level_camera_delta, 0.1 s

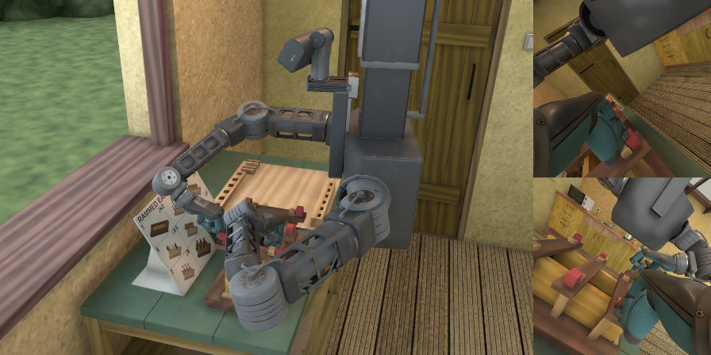R -139 909 1373, 23 97 -7, 92 -24 -30, 0, tips 21 43 81, 17 46 124, 6 44 74, -10 40 67. L 36 897 1310, 14 97 22, -52 26 -81, 0, tips 21 -44 80, 17 -47 124, 6 -43 75, -10 -40 66. Base. Camera 1104, 0 46 89, 100 0 0

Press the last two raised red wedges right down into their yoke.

R502487497500500500500t500500500i498513503m500499501r500500500 L500499500499500501500t500500500i500502499m500500500r500500500 B500500500
